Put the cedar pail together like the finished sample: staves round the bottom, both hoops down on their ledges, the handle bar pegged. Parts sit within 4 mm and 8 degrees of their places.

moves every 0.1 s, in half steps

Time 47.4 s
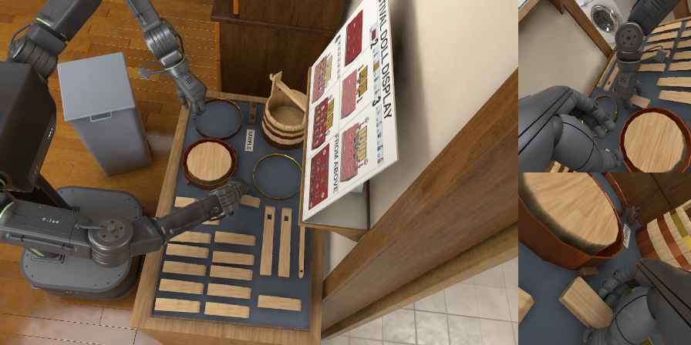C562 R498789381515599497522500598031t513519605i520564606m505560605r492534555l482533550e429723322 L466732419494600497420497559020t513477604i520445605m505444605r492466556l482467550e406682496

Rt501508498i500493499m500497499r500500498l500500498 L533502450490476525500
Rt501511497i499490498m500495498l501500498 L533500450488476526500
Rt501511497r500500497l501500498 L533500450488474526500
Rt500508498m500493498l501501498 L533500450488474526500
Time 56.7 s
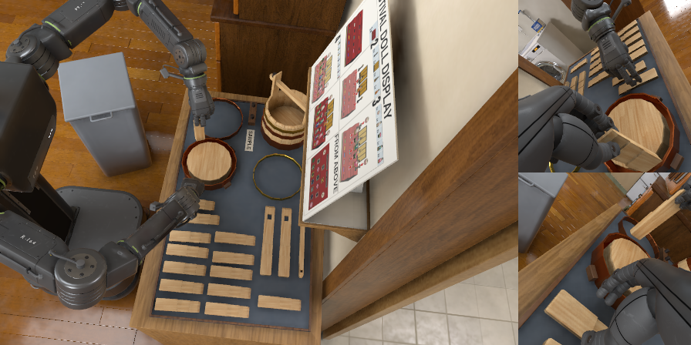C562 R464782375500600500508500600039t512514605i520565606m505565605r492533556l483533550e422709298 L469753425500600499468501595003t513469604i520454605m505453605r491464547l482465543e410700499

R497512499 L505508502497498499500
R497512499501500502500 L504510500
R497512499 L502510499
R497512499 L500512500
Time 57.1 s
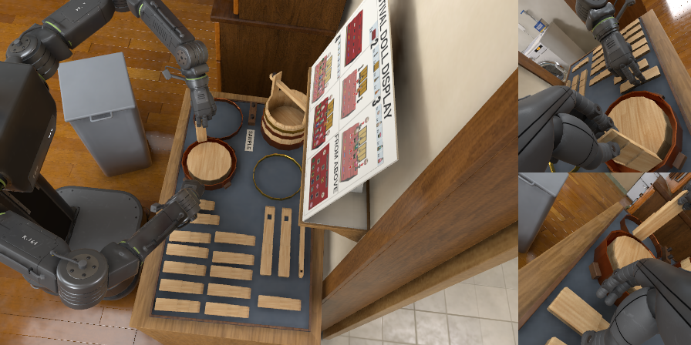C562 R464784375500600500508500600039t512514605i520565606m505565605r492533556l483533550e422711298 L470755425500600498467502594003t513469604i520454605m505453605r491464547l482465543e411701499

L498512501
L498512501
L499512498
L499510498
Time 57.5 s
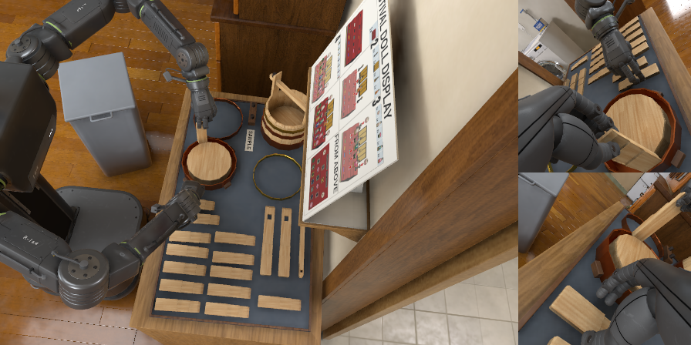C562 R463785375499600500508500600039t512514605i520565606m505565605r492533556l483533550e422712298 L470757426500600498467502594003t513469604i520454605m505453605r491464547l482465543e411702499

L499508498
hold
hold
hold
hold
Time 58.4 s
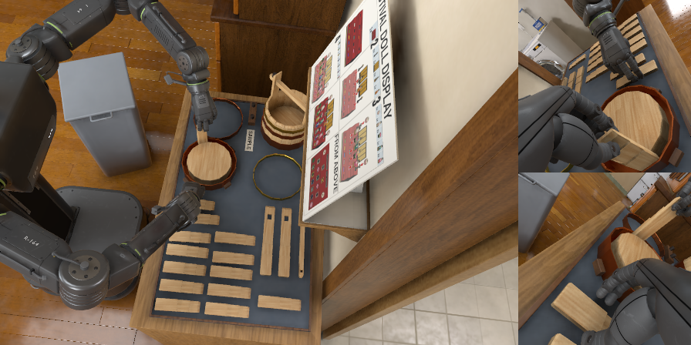C562 R464787375500600500507500600039t512514605i520565606m505565605r492533556l483533550e422713298 L470761426500600498467502594003t513469604i520454605m505453605r491464547l482465543e411704499

R496516497499500498500t500505500i500494500m500495500 L497522499t500497499i499502499m500501499
R496510497t500505500i500494500m500495500 L497512499t500501500i500499500m500499500
Rt500505500i500494500m500495500 Lt500501500i500498500m500498500
Rt500502500m500495500 Lt500501500i500498500m500498500
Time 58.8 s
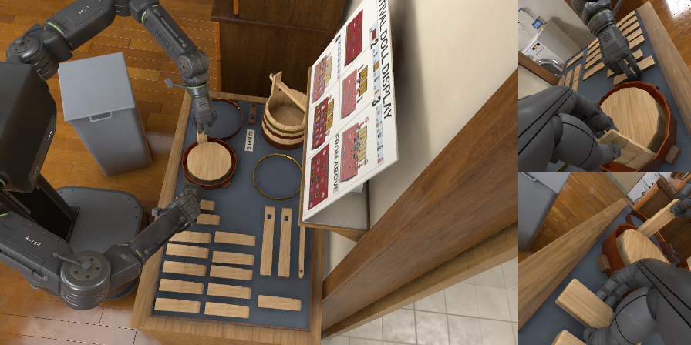C562 R463789374500600500507500600029t512518605i520559606m505560605r492533556l483533550e422714298 L470764426500600498467502594006t513471604i520452605m505452605r491464547l482465543e411705499

R499500498t500503499i500497499m500499499 L497500499t500502500i500497500m500498500
Rt501508498i499496498m500498499r500500498l500500499 L499496498t500505500i500494500m500494500r500501501l500500501
Rt501513497i499494498m500497498l500500498 L500476496500496500500t500506500i500493500m500494500l501502502
R497496499m500496499r500500497 L504454489500492504500m500495500r500502505l500501503e505476493
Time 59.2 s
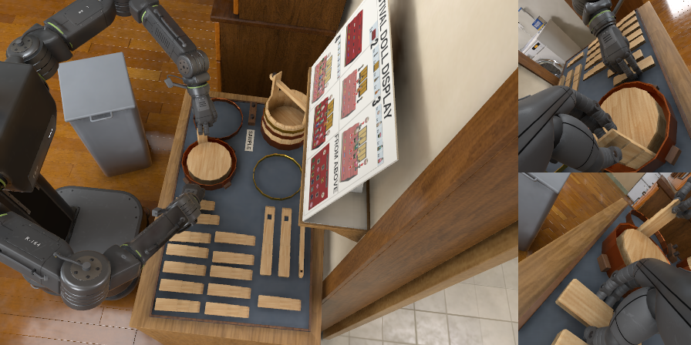C562 R464789374500600500507500600027t513519604i520558605m506559605r492533554l482533549e422715298 L470763426500600498467502594016t512475604i520447605m505447605r491465548l482466544e411705499

R497478499498500496500i499493499m499495499l501500498 L513442478500482513500r500501504l501502504e519468479
R500456500496498491500r500500498l501500498 L524444463499470525500l500500505e537464462
R504442504490492480500r500500498 L535454449499460534500r500500502e549466446
R511436508484488468500r500500498l500500498 L544460440498450541500e559466430
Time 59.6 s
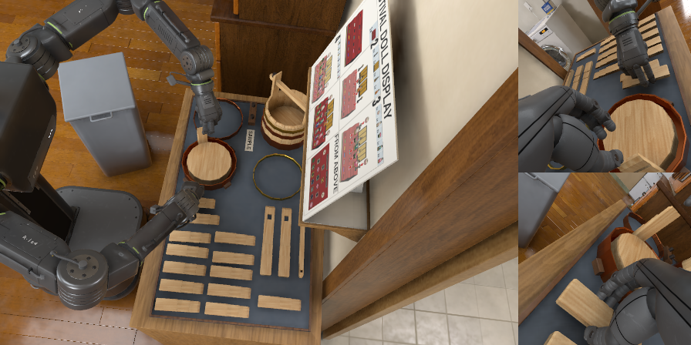C562 R464784374505600498506502600026t512519604i520558606m505558605r492533552l483533547e422710298 L474754421489599497454498589020t512477604i520444605m505444605r491466552l482467549e416699494

R513436512475482454500e507400532 L547466437497446544500r500500502e560470423
R516436514470480444500r499500498l500500498e504388545 L547466434498444546500
R516438514467478438500e502400548 L547468434498444546500r500500502
R519440515466476436500e498420546 L547468434498442546500
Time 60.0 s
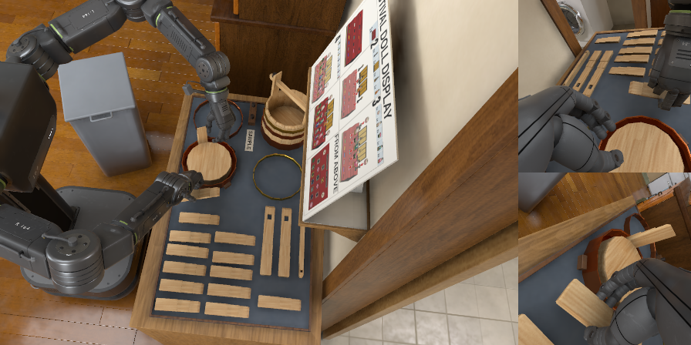C562 R468774376534593484498517599026t512519604i520558606m505558605r492533550l482533545e423693304 L481749410465593489431483571020t512477604i520444605m505444605r491466554l482467550e425694481

R519440515465476435500r500501498l500501499e497440539 L547468434498442546500
R521440514465476435500 L545468433497444544500r500500501
R521442514465476435500 L541470435499446543500
R521444514467478438500 L535478436498448541500
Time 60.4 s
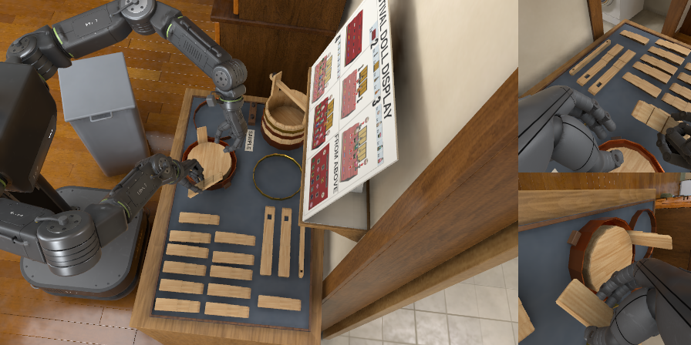C562 R473764378567570475495538592026t512519604i520558606m505558605r492534548l482534544e422684309 L489743399448581474419463546020t512477604i520444605m505444605r491466555l482467550e433692466

R514460511477484453500 L518494437498454537500
R508476507 L503510443498464528500
L494514461499478516500
R500496500 L494508479499488507500
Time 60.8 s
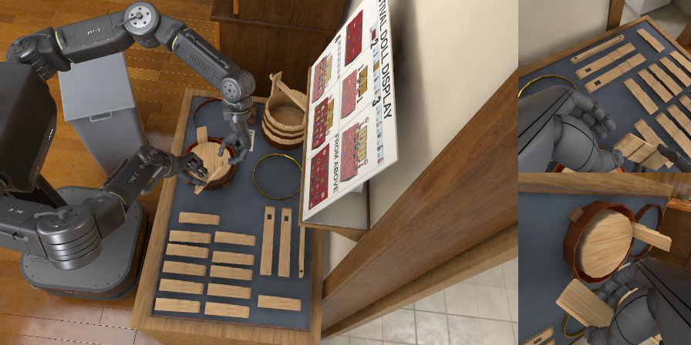C562 R475758380581553474497548588026t512519604i520558606m505558605r492534548l482534544e423683311 L491743389441571461419449529020t512477604i520444605m505444605r491466556l482467550e436694457

hold
hold
hold
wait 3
L496498502
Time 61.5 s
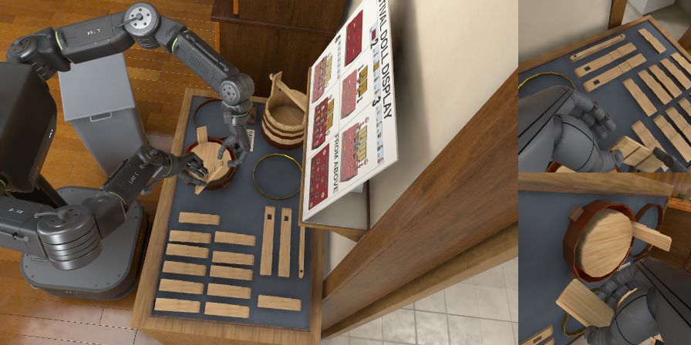C562 R475758380581552474497548588026t512519604i520558606m505558605r492534548l482534544e422683311 L490744388441570459419448527020t512477604i520444605m505444605r491466556l482467550e436694457

hold
hold
hold
L491506496
L484512490501502497500
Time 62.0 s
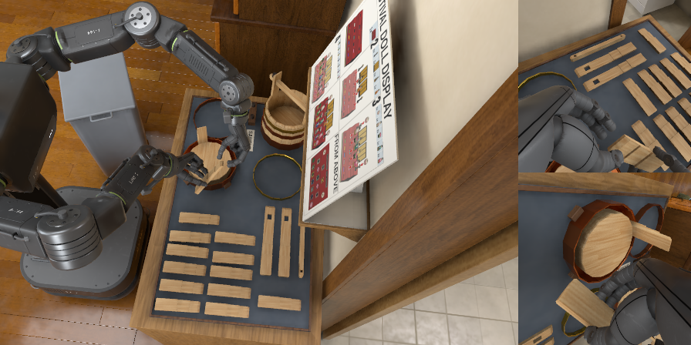C562 R475758380581552474497548588026t512519604i520558606m505558605r492534548l482534544e422683311 L490744388442570459419448527020t512477604i520444605m505444605r491466556l482467550e436694457

L479516486500502496500e498494501
L477516485t500498500i499503500m500503500e498494501
L482512487501500497500t500495500i500505500m500505500
L487508493i500505500m500505500
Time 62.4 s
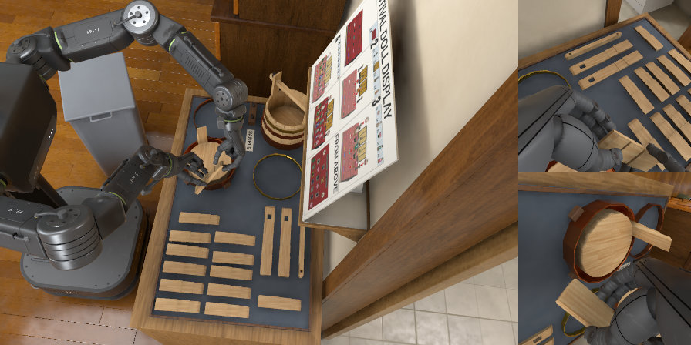C562 R475758380581552474497548588026t512519604i520558606m505558605r492534548l482534544e422683311 L487747386443571460418450527014t512474604i520448605m505448605r491466556l482467550e435693458

L494504496t500496500i500505500m500505500
Lt500496500i500505500m500505500
Lt500496500i500505500m500505500
Lt500496500i500506500m500505500
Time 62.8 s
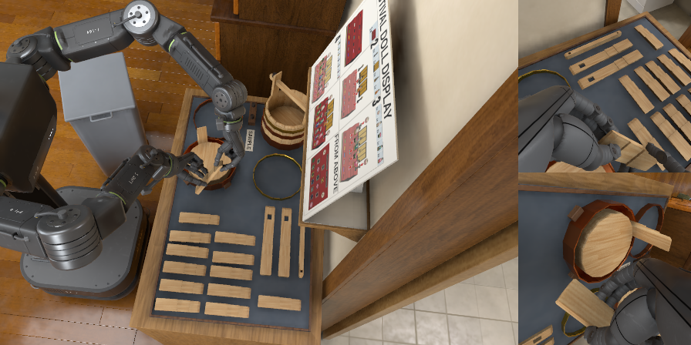C562 R475758380581552474497548588026t512519604i520558606m505558605r492534548l482534544e422683311 L487747385443572460418450527005t513471605i520453606m505453606r491466556l482467550e435692458

Lt500501500i500506500m500501500
Rt500509499i499495499m500496499r500501500l500501500 Lt500495499i499502499m500502499
Rt500503500i500498500m500499500 Lt501490497i498503498m500503498r500500498l501500499
Rt500499500i500501500m500501500r500499500l500499500 Lt502485495i498504497m500505497l501500498
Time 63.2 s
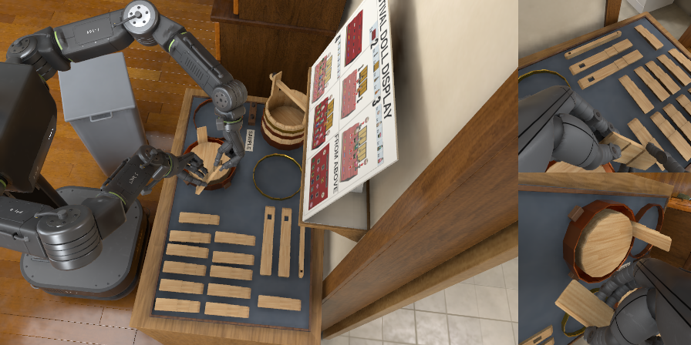C562 R475758380581552474497548588028t512519605i520559606m505559605r492535548l482534543e422683311 L487747385443571460418450527003t512471605i520455606m505454605r491466555l482467549e435692458

Rt500499500i500501500m500501500r500499500l500499500 Lr500500497
Rt500498500i500502500m500502500 Lt502485495i499507496m499507497l501500498
Rt500498500i500502500m500503500 Lr500500498l500500498
Rt500495500i500507500m500506500r500500501l500500501 Lr500500498
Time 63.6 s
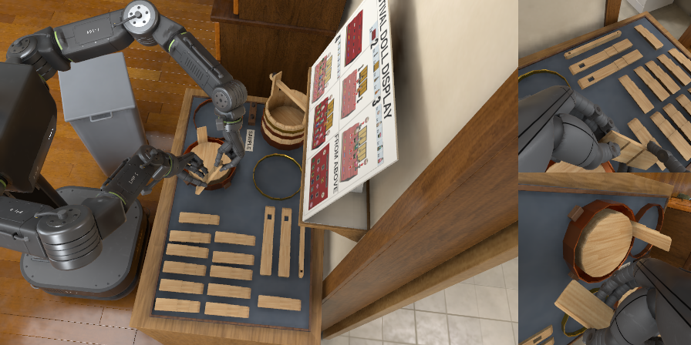C562 R475758380581552474497548588033t512516605i520561606m505562605r492534548l482533544e422683311 L487747385443572460418450527002t513469604i521454605m505454605r492466552l482467546e435692458

Rt500495500r500500502
Rm500504500r500501504l501499504 Lr500500498l500499498
Rr500500504
Rr500499503
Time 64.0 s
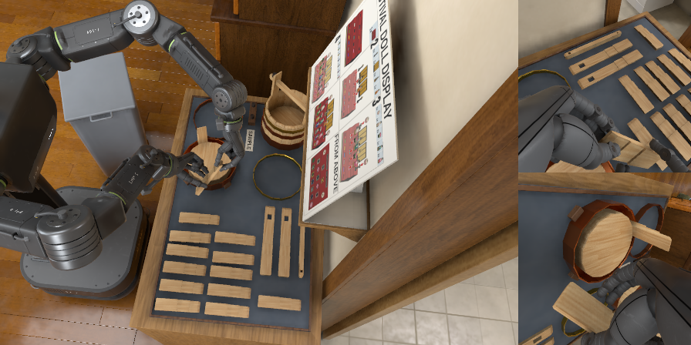C562 R475758380581552474497548588043t512512605i520567606m505567605r492533553l482532547e422683311 L487747385443572460418450527002t513469605i521454605m505454605r492466550l482466544e435692458

Rr500499502l500500501 Lr500499498l500499498
Rr500500502l500500502
hold
R492496502
R464478509501500502500r500501501l500500501 Lr500499499
R436460514503502505500 L491498504500502496500
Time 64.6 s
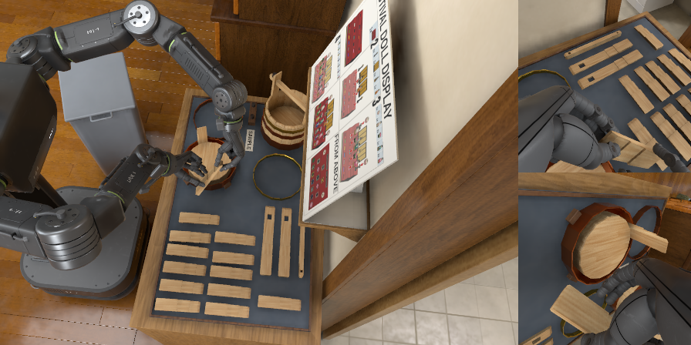C562 R473757380581553474497548588043t512511605i520567606m505567605r492534555l482532550e422683311 L487747385443572460418450527002t513469605i521454605m505454605r492465548l482465543e435692458

R428460509508506516500 L469496527505516479500
R441474498514510529500t501501500 L440492555510534462500
R467500479521514543500e481486467 L421490575514546448500
R492518462528518555500e483502457 L412490584516552443500
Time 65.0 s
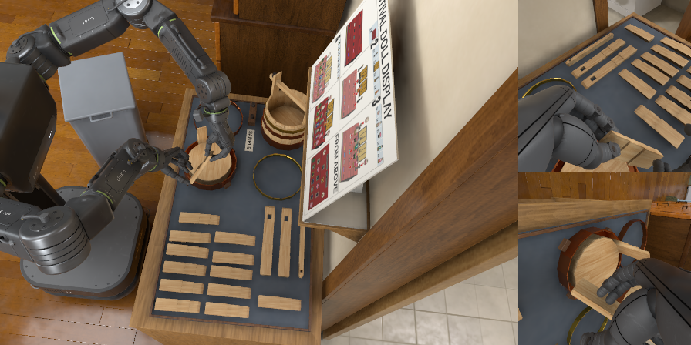C562 R464754379569568475495540592042t513512605i520567606m505567605r492534555l482532550e419678308 L478747395454585474415466540002t513469605i521454605m505454605r492465547l482465543e430688468

R508532449532522564500e488528445 L410492588515554441500
R518538442536524567500e493558436 L409492586515554441500
R521540443538524568500e499592431 L410494583516552443500
R521544443538522568500e499608436 L415498580516550447500e417524602
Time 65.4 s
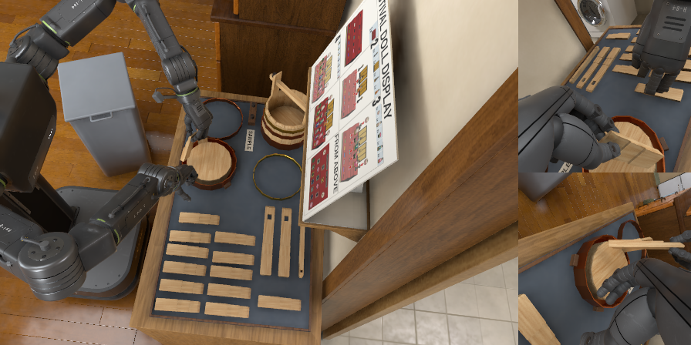C562 R466761371535592483496519598042t513512605i520567606m505567605r492534555l482532550e417685298 L465746410480598492422489562002t513469605i521454605m505454605r492465547l482465543e417683486

R519552444537520564500 L435504571515542454500e427540588
R515564450531518558500 L461514560512534465500e446552567
R511584463523514542500 L495526545509522478500e473548540
R505598475516508528500 L518534531505512488500
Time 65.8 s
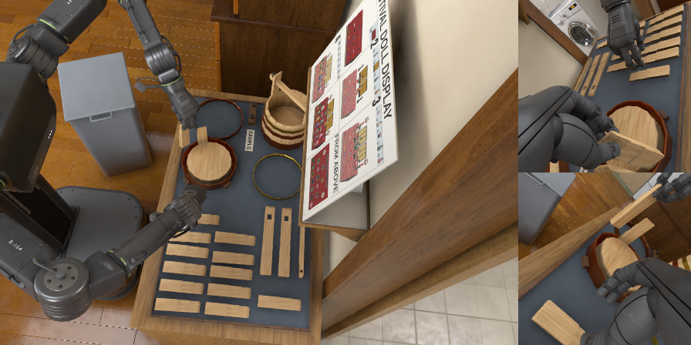C562 R467773363504600498503502600042t513512605i520567606m505567605r492534555l482532550e418703291 L460749419499600500434499575002t513469605i521454605m505454605r492465547l482465543e407690499

R503578487 L522526518
R499544494503502505500 L513516509
hold
hold
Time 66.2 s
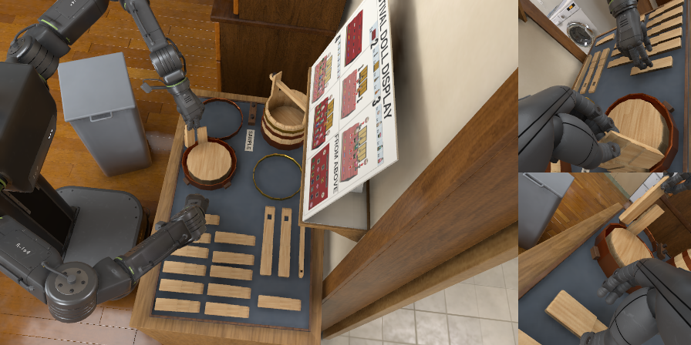C562 R467781362500600500504500600042t513512605i520567606m505567605r492534555l482532550e418711292 L462752421500600500435500576002t513469605i521454605m505454605r492465547l482465543e407693500

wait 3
L497498499
hold
L498498496
L499498498
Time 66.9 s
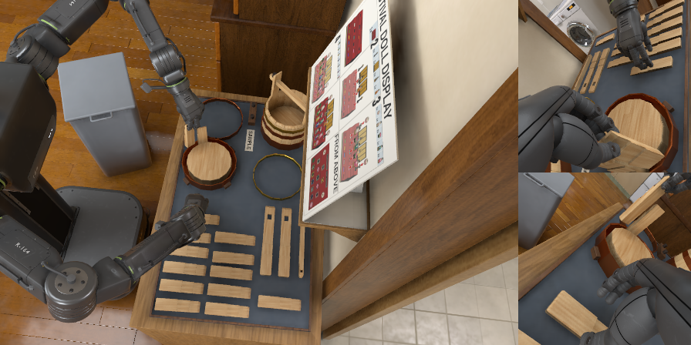C562 R467781362500600500504500600042t513512605i520567606m505567605r492534555l482532550e418711292 L462752421500600501435499576002t513469605i521454605m505454605r492465547l482465543e407693500

L499498498
hold
L497498499
hold
R497502499 L498500501501500497500
R498506501 L501504502504500494500
R500510500 L502508504506500490500
